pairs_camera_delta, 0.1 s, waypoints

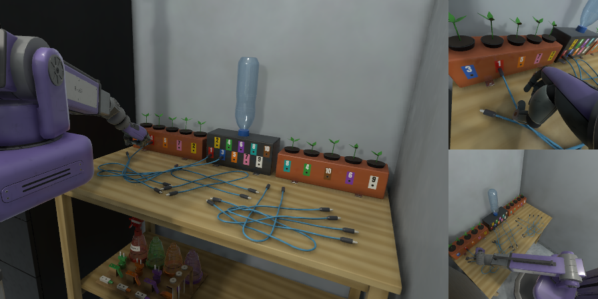R -374 -17 1285, -23 73 64, 95 1 32, 8, tips 17 29 104, 18 67 105, 6 36 86, -9 32 78, -18 32 70. Base. Camera 444, 5 -95 -30

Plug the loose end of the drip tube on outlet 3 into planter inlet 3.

position x=-40 y=+9 z=+16 rotation rx=+0.8 ry=-3.4 rz=-2.4 grip=+1 thumb thumb_x=-1 thumb_y=+0 thumb_z=+0 index index_x=+0 index_y=+1 index_z=-1 middle middle_x=+0 middle_y=+0 middle_z=+1 ring ring_x=+0 ring_y=+0 ring_z=+0 little little_x=+0 little_y=+0 little_z=+0 | base forward=+0 left=+1 turn_left=+0.0
